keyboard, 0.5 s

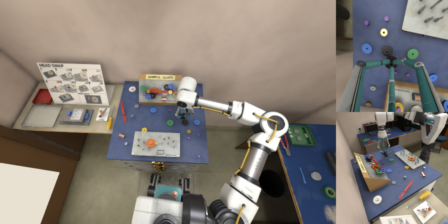R 91 834 426, 1 100 0, -93 0 37, 13, tips 0 -13 199, 8 5 199, -14 8 199. Base. Camera 902, 0 88 47, 100 0 0

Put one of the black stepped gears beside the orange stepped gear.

> a83 r8 s77 q1 x13
